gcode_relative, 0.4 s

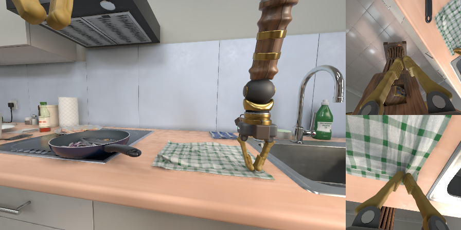R 287 -488 923, 0 0 -100, -80 -60 0, 2. L 363 -63 1192, 9 -10 -99, 21 -97 12, 3. Camera 158 -61 1098, 74 -66 -9, -67 -75 1

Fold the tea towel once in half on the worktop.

T1 G91 G1 X-5.7 Y4.5 Z21.5 A0.0 B0.0 C0.0 S0.0
T2 G91 G1 X0.0 Y0.0 Z0.0 A0.0 B0.0 C0.0 S6.5
